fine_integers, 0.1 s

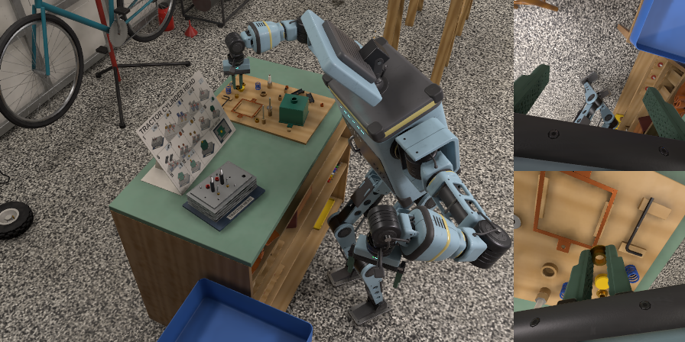R 349 -629 116, 1 0 -100, 96 -28 1, 16. L 374 512 257, 0 0 -100, 70 -72 0, 110. Base. Camera 897 1117 1399, -24 -67 -70, -93 37 -4
34856,-62926,11579,25069,18816,34,1644,37404,51154,25735,-29090,-11832,22,11000,0,0,0

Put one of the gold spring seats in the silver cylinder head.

37272,-58169,12936,24437,19734,33,866,37411,51154,25737,-29096,-11834,21,11000,-10,2,0
